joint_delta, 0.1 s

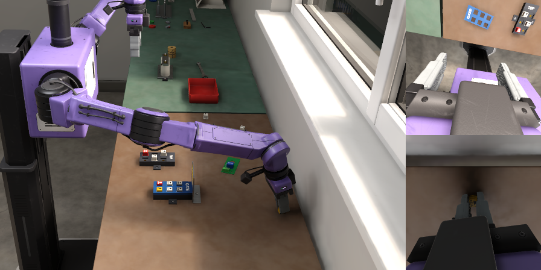R joints 92 31 65 41 -49 -71 15, 716 -356 23, 27 5 -96, 18 -98 0, 15. L joints 139 48 90 127 97 122 -139, 269 118 321, 0 0 -100, 0 -100 0, 94. Torso joints 729. Base. Camera 374 -1512 931, 7 86 -50, 100 -6 5

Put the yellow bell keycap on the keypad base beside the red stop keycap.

R529514499525507476505485 L500500501501500500501500 B500500500
